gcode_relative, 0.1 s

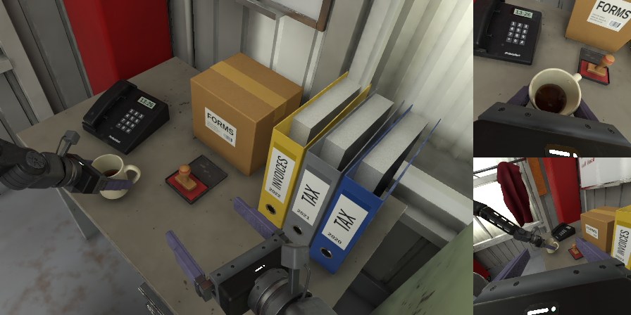R 286 -361 1011, 80 54 -26, 54 -84 -6, 110. L 579 -107 748, 52 -42 -75, -63 -78 1, 78. Camera 11 -371 1486, 65 -6 -75, -3 -100 5

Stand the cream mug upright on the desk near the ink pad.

T2 G91 G1 X1.3 Y1.6 Z-4.5 A-0.1 B0.2 C0.6 S68.6
